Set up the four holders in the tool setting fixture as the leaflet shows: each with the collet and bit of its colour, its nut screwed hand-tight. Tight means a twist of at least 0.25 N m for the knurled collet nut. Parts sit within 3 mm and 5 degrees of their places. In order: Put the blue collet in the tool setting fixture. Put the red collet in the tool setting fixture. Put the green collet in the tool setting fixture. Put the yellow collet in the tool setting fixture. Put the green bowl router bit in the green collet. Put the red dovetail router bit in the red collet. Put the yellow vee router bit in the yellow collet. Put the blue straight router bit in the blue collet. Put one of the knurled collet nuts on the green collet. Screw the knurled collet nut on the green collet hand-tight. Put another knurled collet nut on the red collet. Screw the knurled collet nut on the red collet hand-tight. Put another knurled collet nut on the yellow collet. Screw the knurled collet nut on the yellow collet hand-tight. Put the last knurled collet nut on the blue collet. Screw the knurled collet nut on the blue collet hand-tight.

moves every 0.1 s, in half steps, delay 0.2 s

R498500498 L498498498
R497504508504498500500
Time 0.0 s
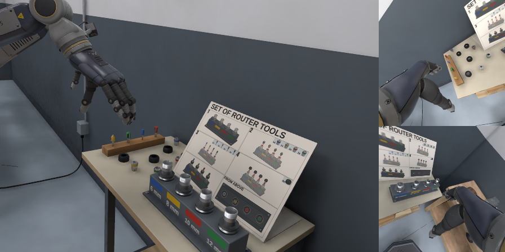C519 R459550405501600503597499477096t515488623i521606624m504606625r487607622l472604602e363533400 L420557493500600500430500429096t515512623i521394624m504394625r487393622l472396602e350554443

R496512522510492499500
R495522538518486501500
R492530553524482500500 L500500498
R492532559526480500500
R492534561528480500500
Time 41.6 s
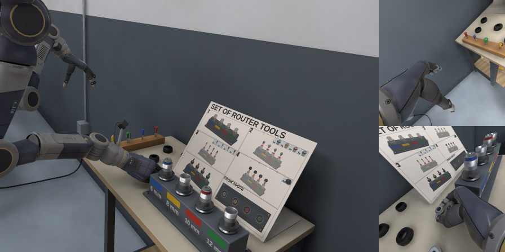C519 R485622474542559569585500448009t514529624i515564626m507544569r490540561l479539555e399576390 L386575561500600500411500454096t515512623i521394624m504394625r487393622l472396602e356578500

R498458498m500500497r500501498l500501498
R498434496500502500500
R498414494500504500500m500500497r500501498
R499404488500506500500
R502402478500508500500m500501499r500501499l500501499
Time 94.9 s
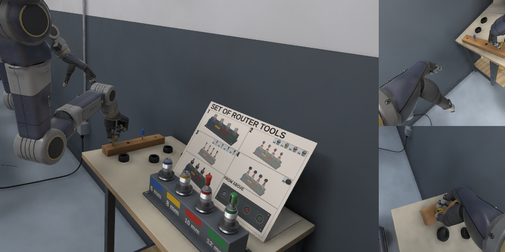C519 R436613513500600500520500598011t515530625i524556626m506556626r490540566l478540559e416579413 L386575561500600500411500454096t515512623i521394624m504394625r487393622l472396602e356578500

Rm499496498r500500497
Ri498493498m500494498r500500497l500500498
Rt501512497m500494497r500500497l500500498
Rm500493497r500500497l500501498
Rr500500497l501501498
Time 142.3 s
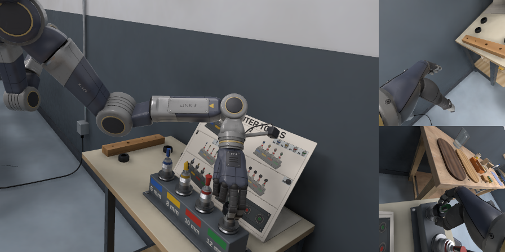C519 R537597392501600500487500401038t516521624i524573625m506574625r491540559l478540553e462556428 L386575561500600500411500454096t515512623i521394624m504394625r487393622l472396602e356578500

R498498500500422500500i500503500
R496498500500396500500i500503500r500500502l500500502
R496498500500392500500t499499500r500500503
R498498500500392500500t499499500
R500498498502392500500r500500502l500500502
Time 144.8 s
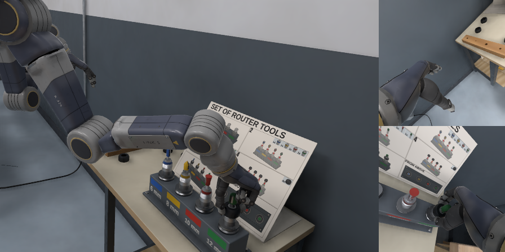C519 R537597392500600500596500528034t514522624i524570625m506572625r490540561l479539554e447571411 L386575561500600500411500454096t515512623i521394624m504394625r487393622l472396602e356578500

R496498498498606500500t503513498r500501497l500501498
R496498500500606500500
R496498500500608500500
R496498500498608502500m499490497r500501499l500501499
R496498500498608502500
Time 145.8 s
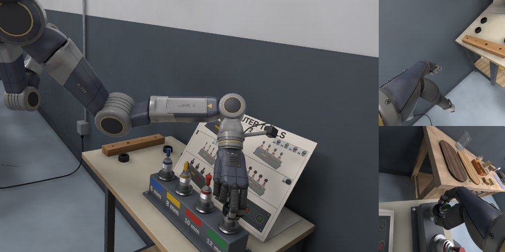C519 R537597392500600500488500401037t516520625i524573625m507573626r490541557l478540552e462556428 L386575561500600500411500454096t515512623i521394624m504394625r487393622l472396602e356578500

R498498500500432500500t500495500i500504500m500504500r500500502l501500502
R498498500500402500500t499496500r500500504
R498498500500394500500t499498500r500499504l501499505
R498498500500394500500r500500505l500499504
R498498500502394500500r500500504l500500504
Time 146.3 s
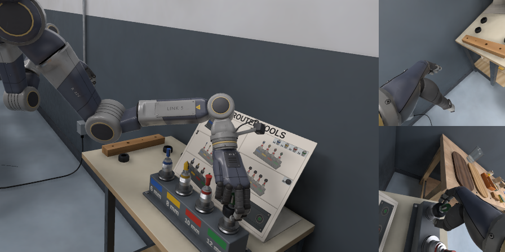C519 R537597392500600500546500411047t516515625i524577625m507578626r490540561l479539555e449567425 L386575561500600500411500454096t515512623i521394624m504394625r487393622l472396602e356578500

R500498498502394500500r500501503l500500502
R500500498502394498500r500500502l500500502
R498500498502394498500
R498498498502392498500
R500498500502392500500t500506500i499495500m500494500
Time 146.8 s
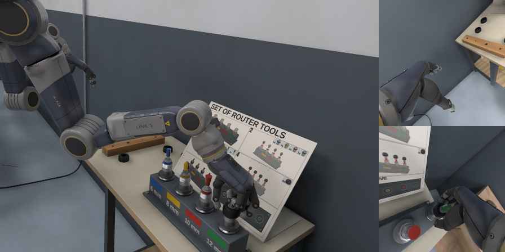C519 R536597392499600499600501491047t515515625i524577625m506578626r491540565l478539560e442572416 L386575561500600500411500454096t515512623i521394624m504394625r487393622l472396602e356578500

R500498500502394500500
R500496498502418500500t500505500i500495500m500494500
R498496498502460500500t500505500i500495500m500494500
Rt499500499i500495500m500500499
Rt500504499i500499500m500498499
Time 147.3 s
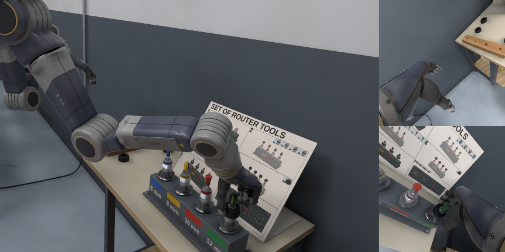C519 R537597392500600499577500564037t516520625i524572625m506572626r491540566l478539560e454567406 L386575561500600500411500454096t515512623i521394624m504394625r487393622l472396602e356578500

R496498500502500500500t500511498i499497499m500495498r499500498l501500498
Rt501514497i499495498m500493498r500500497
Rt501511498i499496499m500494498r500500497l501500497
R498498500500522500500t501515497i499493499m500492498r500500497
R498498500500564500500t501516496i499492498m500491497r500500497l501500497
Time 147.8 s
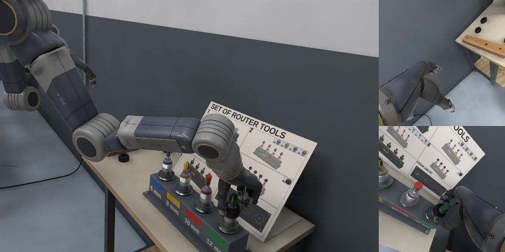C519 R537597392500600500577500564035t515521624i523572625m506572625r490540563l479539557e454566406 L386575561500600500411500454096t515512623i521394624m504394625r487393622l472396602e356578500

R496498500500592500500t502517496r500500497
R496498500498600500500t502519496i499491498m499490497r500500497l500500498
R496498500498600500500t503520495i499490498m499488496r500501497l500500498
R496498500500600500500t503521495i499489498l500501498
R498498498500602500500m500487496
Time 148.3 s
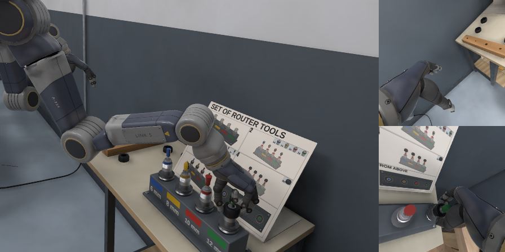C519 R537597392500600500600500491034t515523624i524572625m506572625r491540559l479539554e442573415 L386575561500600500411500454096t515512623i521394624m504394625r487393622l472396602e356578500

R498498498498602500500r499501499l500501499
R496498500498602500500
R496498500500602500500t508521495r499501499l500501499
R494498496500580502500
R494498496498540502500t512520495m499485495r500501499l500501499
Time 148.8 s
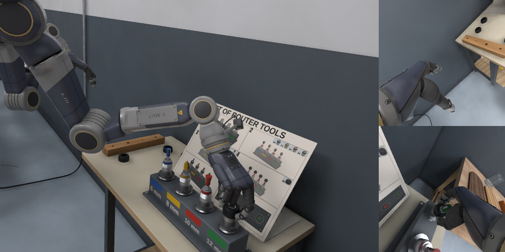C519 R537597392501600500551500414033t510524624i525570625m507573626r490541557l479541552e448568425 L386575561500600500411500454096t515512623i521394624m504394625r487393622l472396602e356578500

R492498497
Rt513521494i497489497r500501499
hold
R498498500500498500500t506511498i498494499m499494498
R498498500502490500500t499500500i501500500m500500501
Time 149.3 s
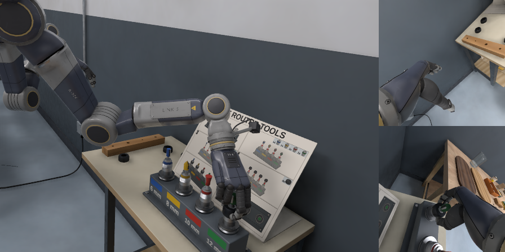C519 R537597392500600499536499407033t511523624i525571625m507571625r490543556l478542551e451566426 L386575561500600500411500454096t515512623i521394624m504394625r487393622l472396602e356578500

R498498502502486500500t500499500i501502500m500502500
R498498500500484500500t500498500i500502500m500503500
R498498500500486500500t500497500i500503500m500504500
Rt501492500i499507500m500507500r500498502l500499501
Rt502492501i499507500m500507500r500499503l501497503
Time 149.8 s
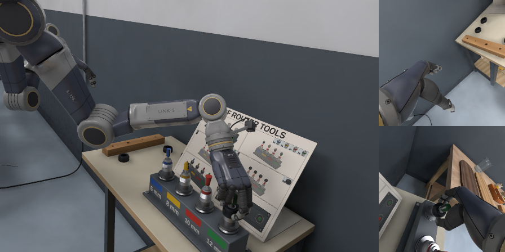C519 R537597392500600500547500412039t511520624i525574625m507575626r490543556l478542551e448567425 L386575561500600500411500454096t515512623i521394624m504394625r487393622l472396602e356578500

Rt503494500r500498507l501498505
R498488498
R498468500t502499500m499500500l500500502
R498444502r500500502l500500502
R496422504r500500502
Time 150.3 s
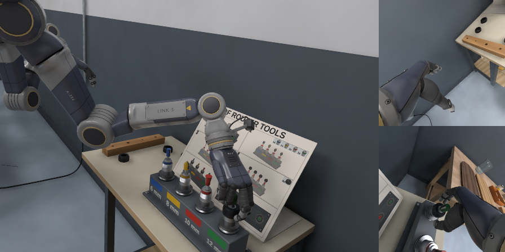C519 R537595392500600500547500412054t514512624i524581625m507582626r490540562l479539556e449567425 L386575561500600500411500454096t515512623i521394624m504394625r487393622l472396602e356578500

R483420517500486500500r500500502l501500502e509488517
R467436542500460500500r500500502
R450454564500446500500t500499500i500501500m500501500l500500502
R441468574500444500500
R437480580500446500500l500500501
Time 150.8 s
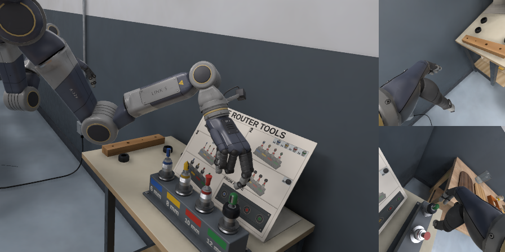C519 R530576401500600500567500426054t515512624i524582625m506582626r490540565l479539559e447567428 L386575561500600500411500454096t515512623i521394624m504394625r487393622l472396602e356578500

R436488585500448502500
R436496585500450502500
R435502583502452502500
R436506585502452502500
R436510585500452502500
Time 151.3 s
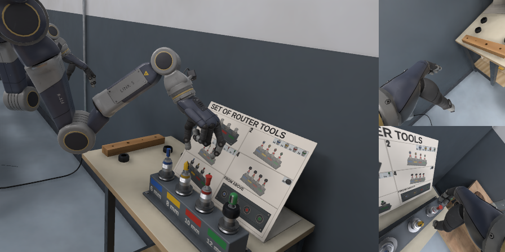C519 R513573424501600499594499467056t514511624i524582625m506582626r490540566l478539560e431574425 L386575561500600500411500454096t515512623i521394624m504394625r487393622l472396602e356578500

R436514585500452502500
R435518583502454500500
R437524580502454500500
R437530578502454502500
R439536576502454502500
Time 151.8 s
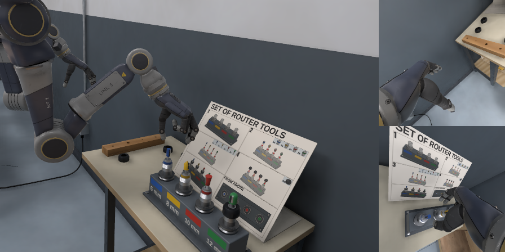C519 R496577447501600499599499511056t514511624i524582625m506582626r490540566l478539560e419578417 L386575561500600500411500454096t515512623i521394624m504394625r487393622l472396602e356578500

R439542574500456500500
R439546570500456500500
R438550568502456502500
R438552566502456502500
R438554566502456500500
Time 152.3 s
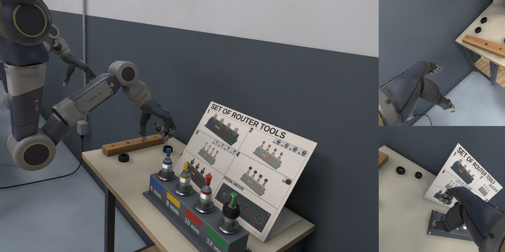C519 R479589468500600499586500552056t514511624i524582625m506582626r490540566l478539560e411579407 L386575561500600500411500454096t515512623i521394624m504394625r487393622l472396602e356578500

R440554564502456500500
R440554564500458500500
R440554564500458500500
R440554562502458500500
R446548558502462500500
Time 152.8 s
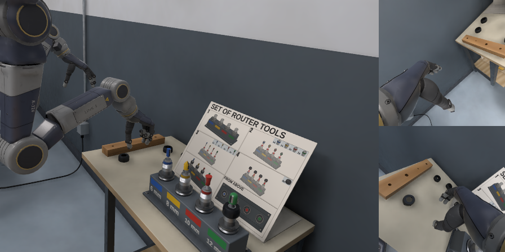C519 R463605486500600499557501582056t514511624i524582625m506582626r490540566l478539560e409579403 L386575561500600500411500454096t515512623i521394624m504394625r487393622l472396602e356578500

R455540547502470500500
R466532536502482500500
R474524526
R483512515
R492504507
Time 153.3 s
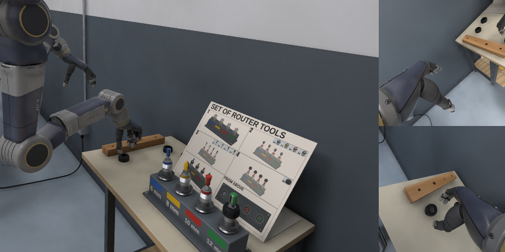C519 R451616499501600500537500593056t514511624i524582625m506582626r490540566l478539560e411579405 L386575561500600500411500454096t515512623i521394624m504394625r487393622l472396602e356578500

hold
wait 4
R502500494
hold
hold
hold
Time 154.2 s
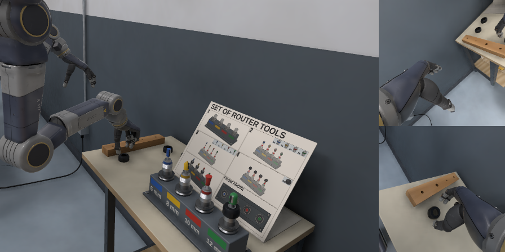C519 R451616499500600500537500593056t514511624i524582625m506582626r490540566l478539560e411579405 L386575561500600500411500454096t515512623i521394624m504394625r487393622l472396602e356578500

R500510498
R500520498
R500526496
R500528496
R500528496
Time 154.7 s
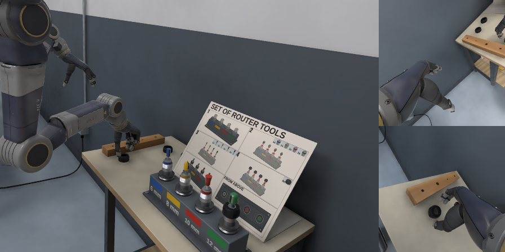C519 R451619499500600500537500593056t514511624i524582625m506582626r490540566l478539560e410579404 L386575561500600500411500454096t515512623i521394624m504394625r487393622l472396602e356578500

R498524498
R498514498
hold
hold
Rt501504500i500496500m500495500
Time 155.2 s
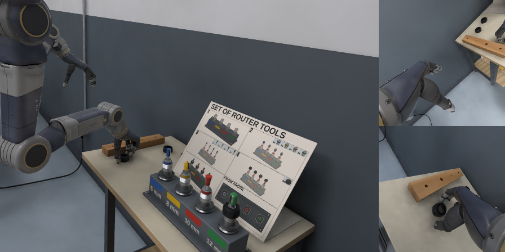C519 R451625499500600500537500593056t514511624i524582625m506582626r490540566l478539560e410579404 L386575561500600500411500454096t515512623i521394624m504394625r487393622l472396602e356578500

Rt501505500i500495500
Rt500505500i500495500m500494500
Rt500504500i500495500m500494500
Rt500504500i500495500m500494500
Rt500504500i500495500m500494500
Rt500504500i500494500m500494499
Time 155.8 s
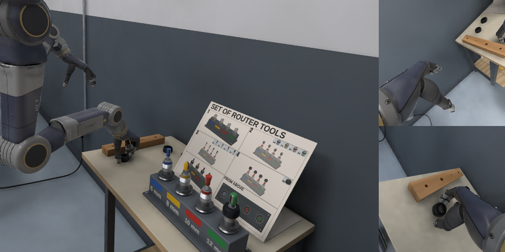C519 R451625499500600500537500593042t515517624i524575625m506574626r490540566l478539560e410579403 L386575561500600500411500454096t515512623i521394624m504394625r487393622l472396602e356578500

Rt500504500i500494500m500499499
Rt500503499i499498499m500498499
Rt501510498i499497499m500495498r500500498l501500498
Rt501516496i499493498m500492497r500500497
Rt501518496i499492498m500491497r500500497l501500497
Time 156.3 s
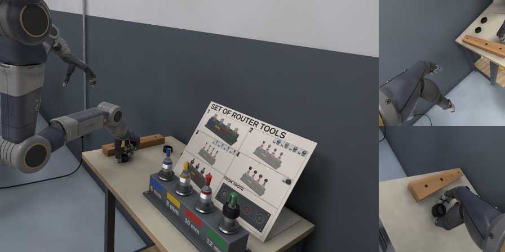C519 R451625499500600500537500593037t515519624i524571625m506571625r490540566l478539560e410579404 L386575561500600500411500454096t515512623i521394624m504394625r487393622l472396602e356578500

Ri499491498m500491498r500500497
Rr500500497l501500497
Rr500500497
Rr500500497l500500498
Rr500501497l500500498
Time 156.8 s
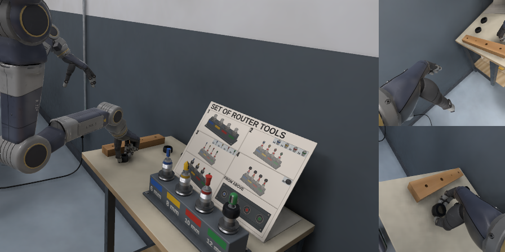C519 R451625499501600500537500593034t515521624i524571625m506570625r490540561l479539555e410579403 L386575561500600500411500454096t515512623i521394624m504394625r487393622l472396602e356578500

hold
Rl500501498
R500496498
R502478496r499501499
R505456490500498500500
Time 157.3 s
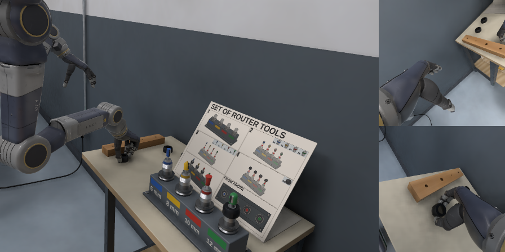C519 R451625499500600500537500593034t515521624i524571625m506570625r490541558l479540552e410579403 L386575561500600500411500454096t515512623i521394624m504394625r487393622l472396602e356578500

R518436475500494500500r500501499l500501499
R531426456500490502500
R542424441500488502500
R548426435500486500500r500501499l500501500
R552428432500488500500
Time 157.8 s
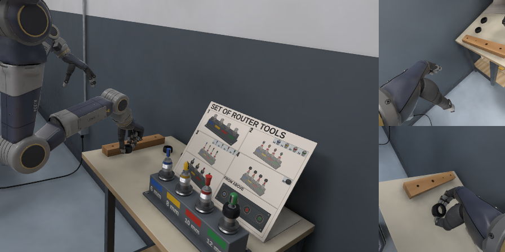C519 R457609490500600500531500595034t515521624i524571625m506570625r490542556l478541551e409579404 L386575561500600500411500454096t515512623i521394624m504394625r487393622l472396602e356578500

R553430430498488500500
R553434428498488500500
R555436426500488500500
R557438426500488502500
R557440424498488502500
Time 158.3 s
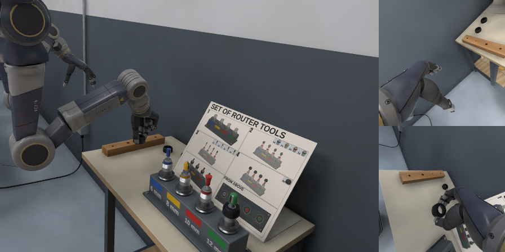C519 R472590471501600500520500598034t515521624i524571625m506570625r490542556l478542551e414579411 L386575561500600500411500454096t515512623i521394624m504394625r487393622l472396602e356578500

R559444422498488500500e568484552
R559452424500490500500e573480541
R550466436500492500500e569484507
R539476449500492500500e560490464
R533482456498494500500e552490440
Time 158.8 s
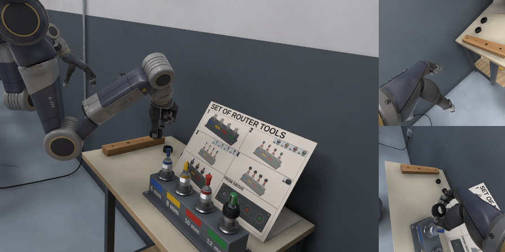C519 R487577452501600501510499599034t515521624i524571625m506570625r490542556l478542551e431576420 L386575561500600500411500454096t515512623i521394624m504394625r487393622l472396602e356578500

R535486454498494500500e548488437
R548490441500492500500e554482432
R563494424500490502500e555474428
R568502413500490500500e552468434
R568508413500488500500e546466443
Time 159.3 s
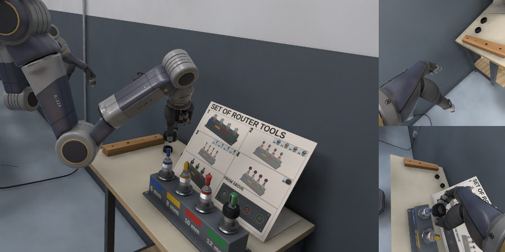C519 R500574437500600500502500600034t515521624i524571625m506570625r490542556l478542551e446571402 L386575561500600500411500454096t515512623i521394624m504394625r487393622l472396602e356578500

R569510417502488500500e544462439
R565512421500488498500e541456431
R555516430500490498500e534456436
R544518443500490498500e527460454
R529520462500492498500
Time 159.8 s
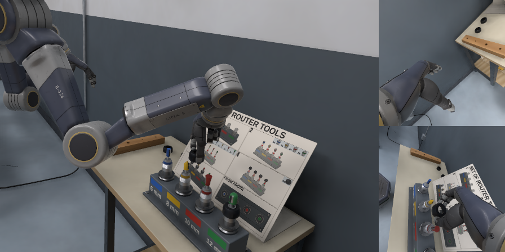C519 R518578415500600500491500600034t515521624i524571625m506570625r490542556l478542551e457560385 L386575561500600500411500454096t515512623i521394624m504394625r487393622l472396602e356578500

R517522479500494500500
R505514492
hold
hold
hold
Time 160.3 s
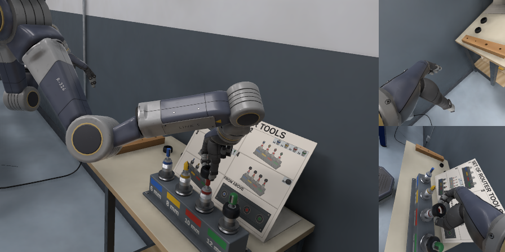C519 R523582409500600500486500599034t515521624i524571625m506570625r490542556l478542551e460556382 L386575561500600500411500454096t515512623i521394624m504394625r487393622l472396602e356578500

hold
hold
hold
R496496504t500517496r499501500
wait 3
R500510500
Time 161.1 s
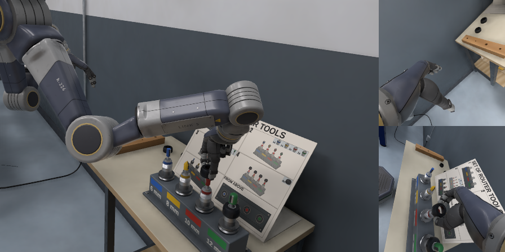C519 R523582409500600500486500599034t515521624i524571625m506570625r490543556l478542551e460557382 L386575561500600500411500454096t515512623i521394624m504394625r487393622l472396602e356578500

R500522502
R500534502
R498538502
R496536500
R498530500
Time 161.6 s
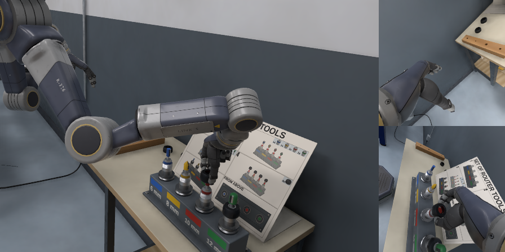C519 R524588410499600500486500599034t515521624i524571625m506570626r489543556l478542551e458558383 L386575561500600500411500454096t515512623i521394624m504394625r487393622l472396602e356578500

R496522500
R494518500
R496510500
hold
hold
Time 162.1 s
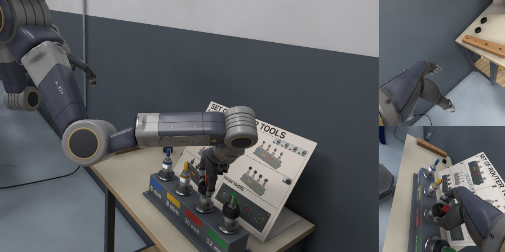C519 R523596410500600500486500599034t514521624i524570625m506570626r489543556l478542551e457560384 L386575561500600500411500454096t515512623i521394624m504394625r487393622l472396602e356578500

R496498500500546498500
R496498500498592498500t502516497i499493499
R496498500498608500500
R496498502500608500500t503515498i499494499m500492498
R496498502500608500500
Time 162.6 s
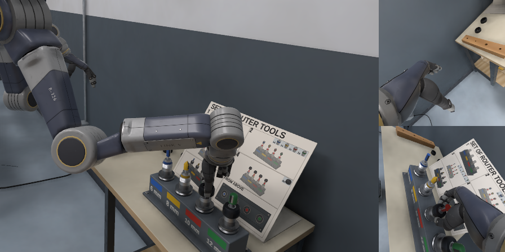C519 R523596410500600500530500595034t513520624i524570625m506570626r489543556l478542551e445569388 L386575561500600500411500454096t515512623i521394624m504394625r487393622l472396602e356578500

R496500502500610500500t504515497
R496500502500610500500
R496500502498608500500
R496500504498606500500e481508519
R496500504498604500500
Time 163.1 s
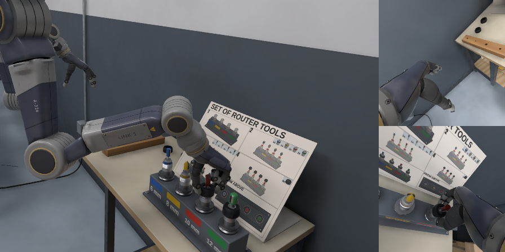C519 R523596409500600500597500524034t513521624i524570625m506570626r489543556l478542551e428577399 L386575561500600500411500454096t515512623i521394624m504394625r487393622l472396602e356578500

R496500504500606500500t505514497
R496500504500608500500
R498500504498610500500
R498500504498610500500t503511498i499494499m500493498
R500498504500608500500t501504499i500498499m500498499
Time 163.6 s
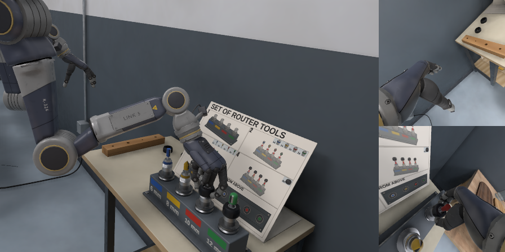C519 R523596409500600501579500439034t514521624i524571625m506570626r489543556l478542551e433576402 L386575561500600500411500454096t515512623i521394624m504394625r487393622l472396602e356578500

R500498504500604502500t500499500i500501500m500501500e585454536
R500498504500568502500t500498500i500502500m500502500
R498498502500522502500t501497500i500503500m500502500
R496498500500464500500t500496500i500504500m500503500
R496498500500416500500i500505500m500506499r500500503l500500502
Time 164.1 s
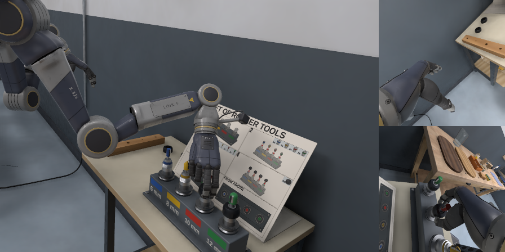C519 R523596410500600500500500400039t514519624i524573625m506574626r489543556l478542551e453567410 L386575561500600500411500454096t515512623i521394624m504394625r487393622l472396602e356578500

R496498500500396500500t500498500r500498506l501498505
R498498500500392500500t501499500m500502499r500499503l501497504
R500500500500390500500i499500500r500498505l501498504
R500500500500392500500m500499500r500499504l500500503
R498500498500394498500r500499504
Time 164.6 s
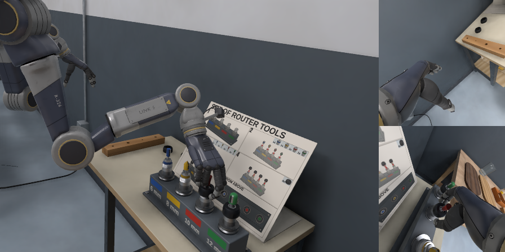C519 R523596410499600500573501432048t515516624i524578625m506579625r490542561l478539556e434576402 L386575561500600500411500454096t515512623i521394624m504394625r487393622l472396602e356578500

R498498498502396498500l500500502
R498498498502394500500r500500502e502496474
R500498498502392500500
R502500496502392500500
R500500498502392500500
